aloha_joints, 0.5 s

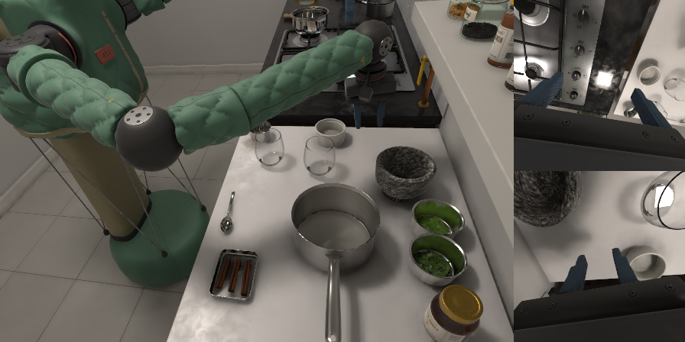R joints 88 35 -83 78 83 -90 129, 961 -212 1003, 10 1 -100, -99 -6 -10, 42. L joints 103 28 -89 78 -80 99 -129, 904 99 1178, 0 0 -100, 0 -100 0, 110. Torso joints 647. Camera 857 -945 1507, -20 71 -67, 98 18 -11
[1.802, 0.484, -1.556, 1.367, -1.403, 1.726, -2.244, 1.00, 1.528, 0.610, -1.451, 1.355, 1.450, -1.571, 2.246, 0.38, 0.647]

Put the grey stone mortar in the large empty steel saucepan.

[1.803, 0.483, -1.555, 1.365, -1.403, 1.727, -2.245, 1.00, 1.543, 0.696, -1.460, 1.301, 1.455, -1.571, 2.240, 0.38, 0.645]
